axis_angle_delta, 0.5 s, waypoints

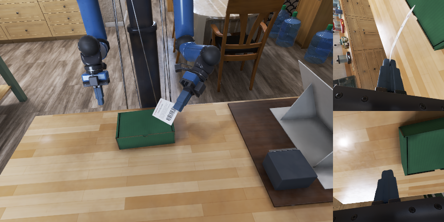R 449 -161 177, 34 2 -94, -6 100 0, 0. L 570 152 224, 60 -59 -55, -34 44 -83, 0. Base. Camera 1113 103 705, -74 1 -67, 5 100 -4

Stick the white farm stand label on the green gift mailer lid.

right position: 0.0 0.0 0.0; gripper: 0.0
left position: -3.5 -9.0 -5.1; rotation: 0.00 0.11 -0.99 35.5; gripper: 0.0
base: 0.0 0.0 0.0
